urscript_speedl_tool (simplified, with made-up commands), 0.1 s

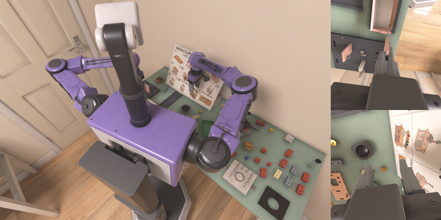R 146 726 755, 0 100 0, 69 0 72, 51. L -201 682 714, 0 100 1, -70 1 -72, 4. Base. Camera 865, -4 78 63, 100 5 0

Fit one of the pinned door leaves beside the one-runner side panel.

right: speedl(in_tool([0.000, 0.000, 0.000, 0.00, 0.00, 0.00]), a=5)
right: rq_move(117)
left: speedl(in_tool([0.098, 0.066, 0.139, 0.00, 0.00, 0.00]), a=5)
left: rq_move(255)
set_base([0.000, 0.000, 0.00])
